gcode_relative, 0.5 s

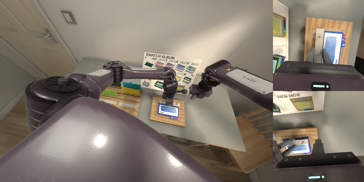R 595 -58 153, 1 0 -100, 45 -89 0, 0. L 507 49 82, 11 -23 -97, -89 -45 1, 26. Base. Head 39 58. Camera 111 44 753, 41 33 -85, 62 -78 0

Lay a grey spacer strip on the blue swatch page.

T2 G91 G1 X0.0 Y0.5 Z-10.8 A0.3 B-0.2 C0.0 S41.1
